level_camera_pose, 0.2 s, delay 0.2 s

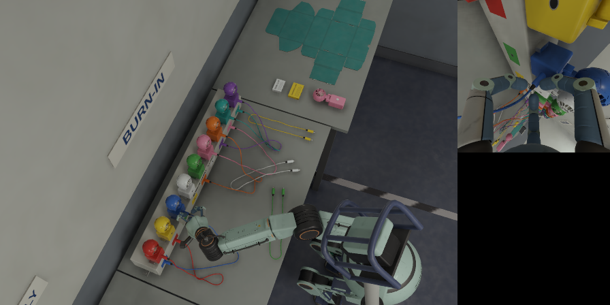R -238 1745 661, -42 55 72, -13 -82 55, 23, tips 0 -19 133, 17 9 133, -17 10 132. Base. Camera 1868, -4 88 47, 100 4 0
R441936415458555572487418555023t500500500i500500500m500500500 B500500500

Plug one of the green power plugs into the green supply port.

R445933411458556572482417554023
